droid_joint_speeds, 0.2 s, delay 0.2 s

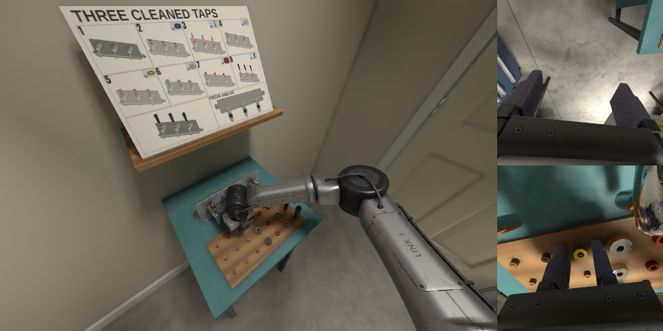R joints 85 26 -104 95 -96 74 -128, 522 -87 828, 0 0 -100, 31 -95 0, 32. L joints -7 122 28 121 127 -89 40, 356 353 1175, 0 0 -100, 0 -100 0, 94. Torso joints 352. Base. Head -19 44. Camera 238 -27 1426, 68 -23 -69, -32 -95 0

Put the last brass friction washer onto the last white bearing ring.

[0.00, 0.00, 0.00, 0.00, 0.00, 0.00, 0.00, 0.70, 0.00, 0.00, 0.00, 0.00, 0.00, 0.00, 0.00, 0.00, 0.000, 0.000, 0.000, 0.00, 0.00, 0.00]
